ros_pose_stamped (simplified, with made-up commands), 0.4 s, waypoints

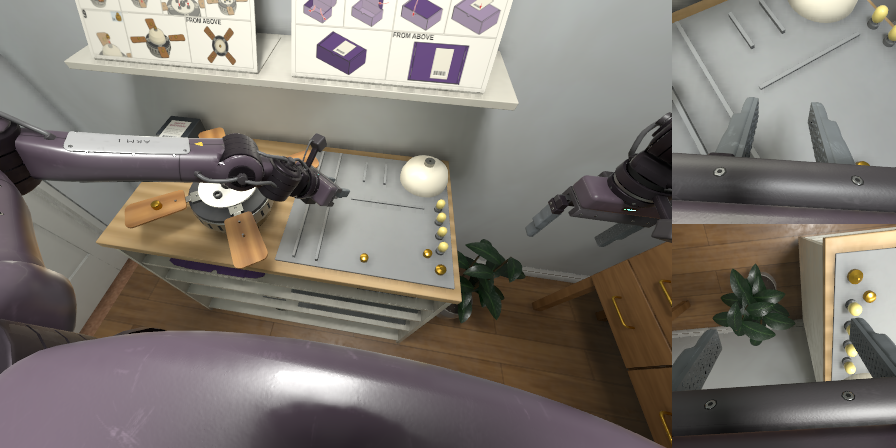R 434 -358 1092, 0 0 -100, 0 100 0, 110. L 550 85 997, 59 -43 -69, -59 -81 0, 42. Base. Head 10 57. Camera 124 12 1495, 53 10 -84, 18 -98 0
right_pose: {position: {x: 0.4338, y: -0.3575, z: 1.0921}, orientation: {x: 0.000, y: -1.000, z: 0.001, w: 0.001}}
right_gripper: {position: 0.1100}
left_pose: {position: {x: 0.5500, y: 0.0855, z: 0.9974}, orientation: {x: 0.873, y: -0.285, z: 0.375, w: 0.123}}
left_gripper: {position: 0.0421}
base: {forward: 0.0000, left: 0.0000, turn_left: 0.000}
head: {pan: 0.180, tilt: 0.994}

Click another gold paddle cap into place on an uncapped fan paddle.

right_pose: {position: {x: 0.4339, y: -0.3579, z: 1.0919}, orientation: {x: 0.000, y: -1.000, z: 0.001, w: 0.001}}
left_pose: {position: {x: 0.5106, y: -0.0499, z: 0.9353}, orientation: {x: 0.851, y: -0.389, z: 0.320, w: 0.146}}
